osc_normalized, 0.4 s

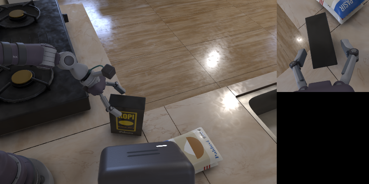R 293 -161 161, 20 -65 -74, -96 -29 0, 71. Camera -30 -327 640, 61 21 -77, 38 -92 5

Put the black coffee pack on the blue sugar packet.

[0.019, -0.053, -0.061, 0.000, 0.000, 0.000, -0.30]
